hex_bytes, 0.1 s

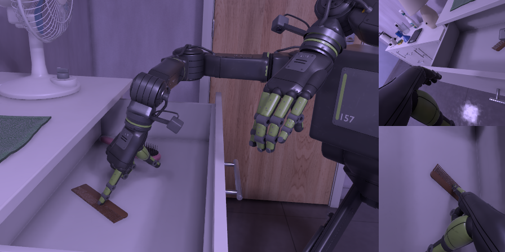R -111 414 737, 16 89 42, -69 41 -59, 91, tips 19 -13 123, 24 147 93, 5 41 64, -10 38 59, -27 36 55. L 160 214 552, 0 100 0, 76 0 65, 96, tips 15 12 123, 21 -106 124, 4 -106 125, -13 -107 122, -28 -104 102. Camera 443, 1 35 94, 100 -4 0

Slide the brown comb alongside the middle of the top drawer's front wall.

8B47BE7F98208537D70EA800800800800800800800800800800800800800800800800800800800800800000800800800800800800800800800800800800800800800
